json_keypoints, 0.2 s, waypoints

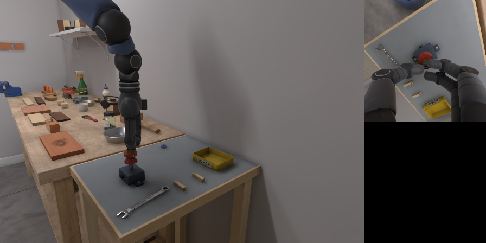R 540 -543 114, 0 1 -100, 91 41 0, 2, tips 0 -14 159, 15 14 161, -15 8 158. Base. Camera -61 -886 405, 92 27 -29, 29 -96 1
{"arm": {"points": [540.4, -544.0, 234.1, 529.6, -547.9, 114.1, 550.1, -538.6, 114.1], "thumb": [0.0, -14.1, 158.5], "index": [15.2, 13.9, 160.6], "middle": [-15.2, 7.9, 158.4]}, "base": [0.0, 0.0, 0.000]}

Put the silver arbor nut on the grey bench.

{"arm": {"points": [545.1, -540.1, 233.6, 540.7, -549.5, 113.6, 547.3, -530.1, 113.6], "thumb": [0.0, -8.7, 155.6], "index": [15.2, 5.9, 157.6], "middle": [-15.2, 6.9, 158.1]}}
